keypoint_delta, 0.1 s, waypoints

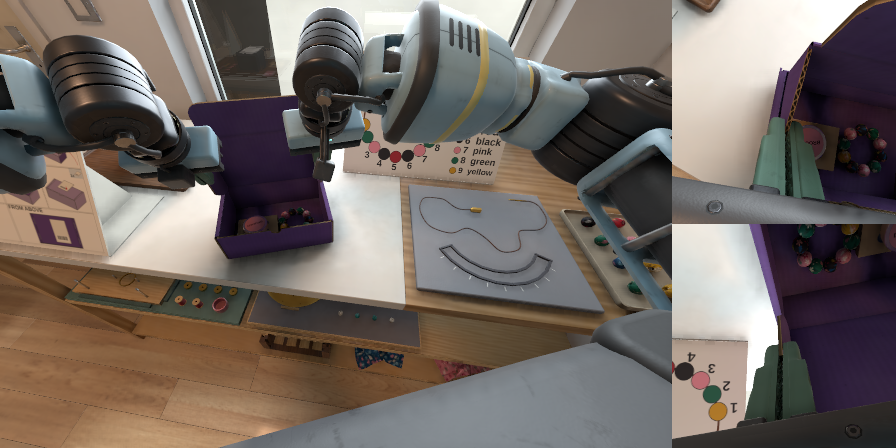R -29 267 387, -10 89 45, -97 1 -24, 2. L -232 268 340, -12 84 52, 98 2 19, 2. Base. Head -13 49. Camera 1259, 0 76 65, 100 0 0

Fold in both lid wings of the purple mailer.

R509564435486446566494446570 L518568441476437562485438562 B500500500 E499498
